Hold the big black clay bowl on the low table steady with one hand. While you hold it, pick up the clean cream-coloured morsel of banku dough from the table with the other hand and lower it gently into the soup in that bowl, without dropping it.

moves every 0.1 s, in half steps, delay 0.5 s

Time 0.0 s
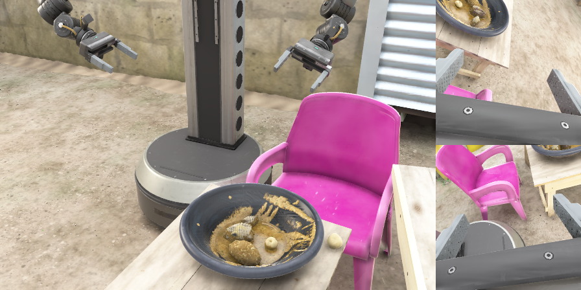C527 R422598576582542462455507411110e340522640 L547602545440544433420466549110e607510606

hold
R504500495502502499500 L501500497
R509500486505506497494 L502500492501500497496
R521500471512512493500 L506498481
R530500455518518491495 L509498470502500495492
R538500444521522489500 L513498457502500492500
R541500436526524489495 L516496444502502492495
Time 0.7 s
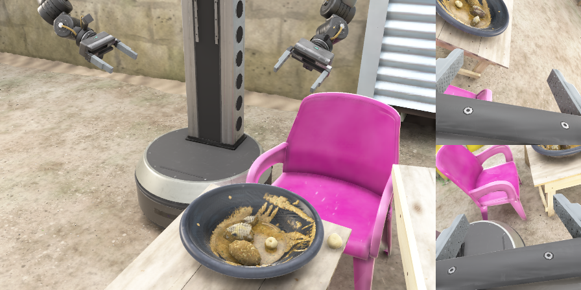C527 R423598576582542462454508411110e340522640 L547602545440544433420466549110e607510606

R543500436526524489500 L519496438503502489500
R543500436525526487496 L520496435502500487495
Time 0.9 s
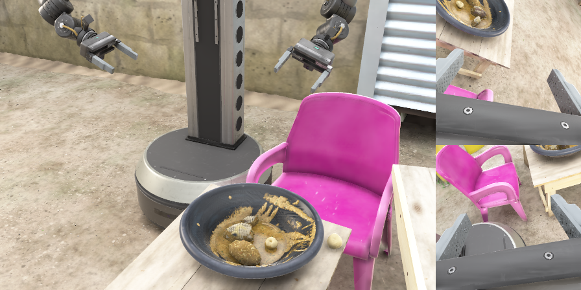C527 R425598573581542460451512414104e341523639 L548601543441545433419467549110e607510605

R541500437525526487500 L520494435503500489500
R541500437526526489495 L520496435503502489495
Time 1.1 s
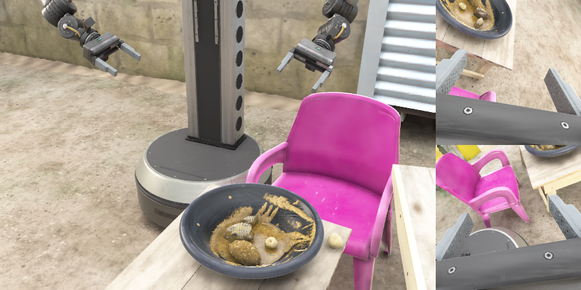C527 R429598567580542457445521419099e345526636 L549601539442547433418469548102e608509602

R541500437526526489500 L520496435503502489500
R542500435527526486495 L521496432502500487495
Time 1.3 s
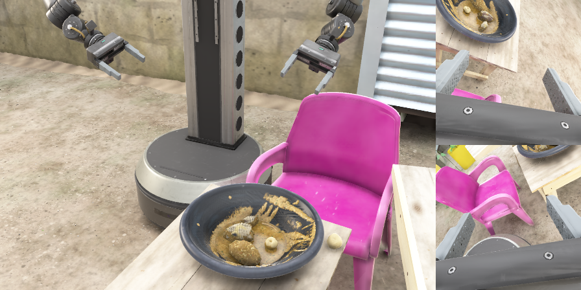C527 R433598561578543454440531426094e349529633 L551601533443550435418471549097e609508597

R542500435527526486500 L521494432502500487500
R541502437526524489495 L520494435505502488495
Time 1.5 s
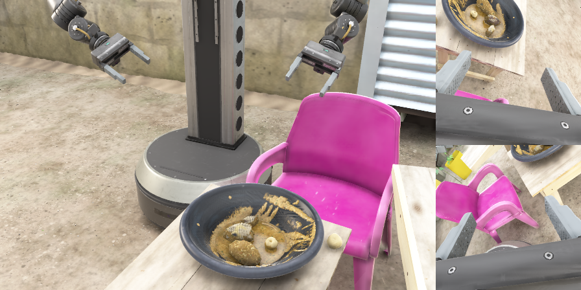C527 R438598554576543451435541436090e353532630 L553600526446553435417474548092e610506592

R542502439526526489500 L521494437505502488500
R541500437525526487495 L520494435503500489495
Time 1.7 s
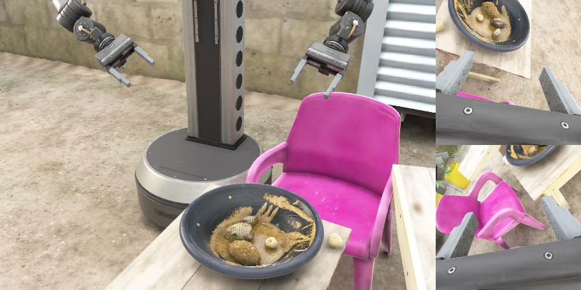C527 R442598547573545448431549446085e358535627 L556600519447556436416477549087e611505587

R542502439525524487500 L521496437502500487500
R541500437526526489496 L520496435502500487495
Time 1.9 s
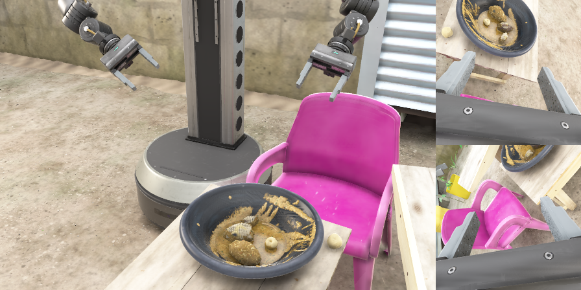C527 R447598540570547446430558458080e364537622 L558599512450559436415480549082e611504582

R541500437526526489500 L520496435503502489500
R541502440526526489495 L520494435503502489495
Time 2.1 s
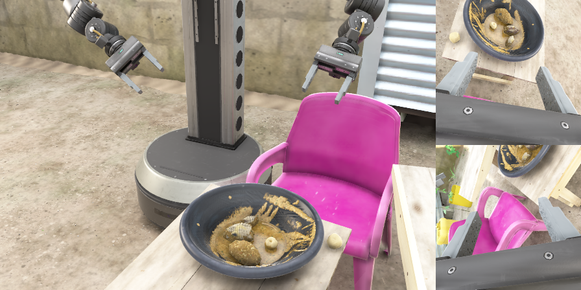C527 R451598534567549444429564471075e370539618 L560599505452562438415483549077e611502577

R541502437526526489500 L520494435502500487500
R541502437525526487495 L520496435504500486496
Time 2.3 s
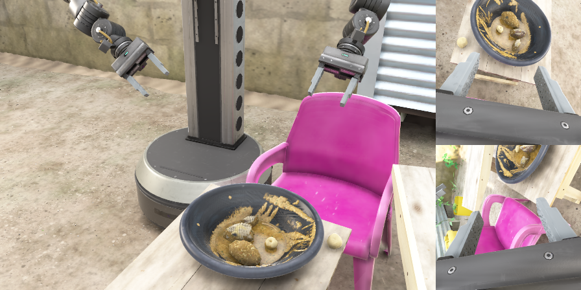C527 R456598527565551443430570483070e376540614 L562598498454564439414486549072e610501573

R541500437525526487500 L520494435505500488500
R542502439526526489500 L520494435503502489500
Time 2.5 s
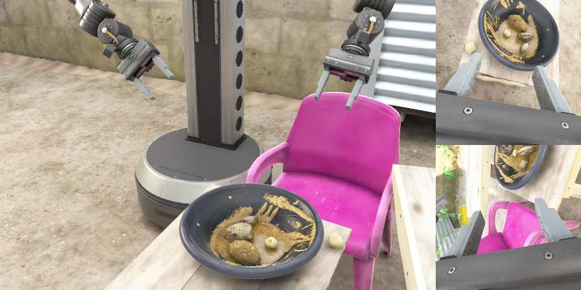C527 R460599521561554442433574496066e383540609 L564598491457567440414489549067e609501569

R531500456520518491500 L515496456502502492500
R515500481e517478468 L506498481
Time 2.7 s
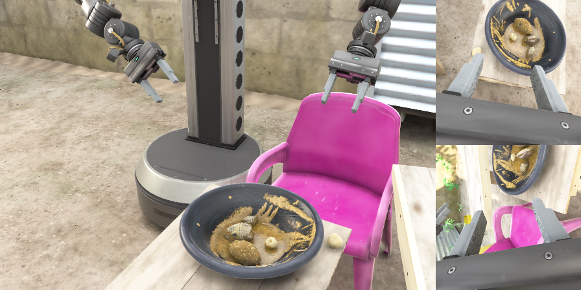C527 R465599514558556442436576510061e390540604 L566598484459569440413492549062e608501565

Re488482477
Re481482481
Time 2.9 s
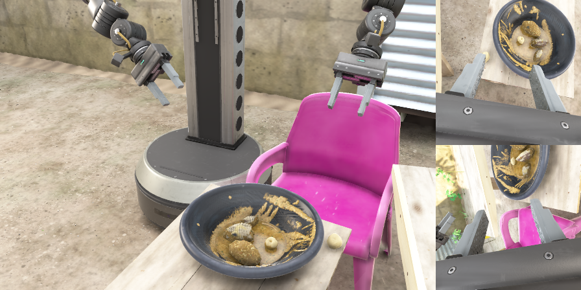C527 R469599507556559441442578523056e399538599 L569597477462572441413495549058e606501561

R503500496502502499496e491482480 L501498497499500498497
R518500475511510494500e532476470 L506498481501500497500
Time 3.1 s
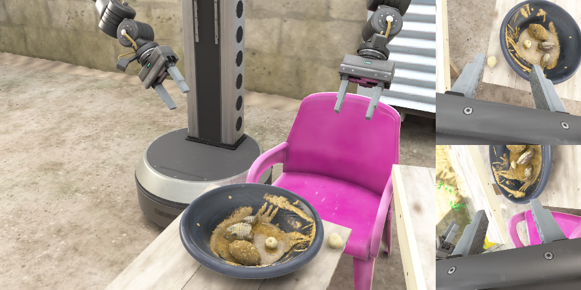C527 R473599502554562442446578533056e406535594 L571597472464574443414497550058e604502557

R529500460516516492500e564468462 L510498472502500495500
R524500472512512493500e548468466 L507498478
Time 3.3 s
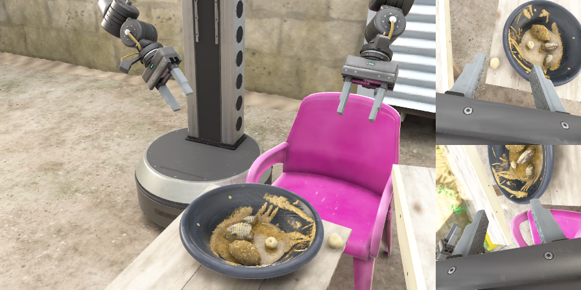C527 R474599501553562443447577534056e405533591 L571597471464574443414497550058e604502557

Re510476477
Re491482482
